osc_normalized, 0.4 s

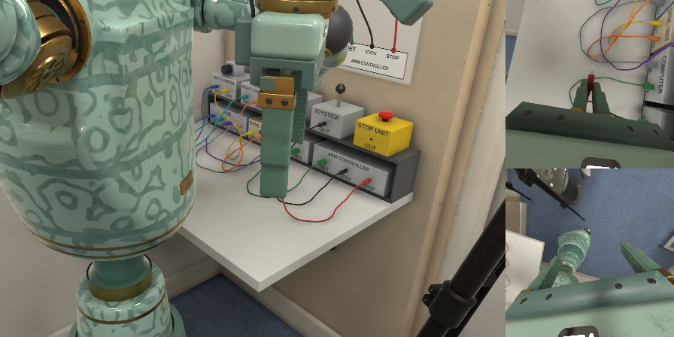R 349 -298 451, 0 0 -100, 0 -100 0, 110. L 199 504 164, -49 21 -85, 59 80 -14, 11. Base. Camera 393 -671 611, -17 89 -43, 98 21 4

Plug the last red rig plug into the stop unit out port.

[0.000, 0.000, 0.000, 0.000, 0.000, 0.000, -1.00, 0.398, 0.263, 0.238, -0.069, -0.049, -0.347, 1.00, 0.000, 0.000, 0.000]
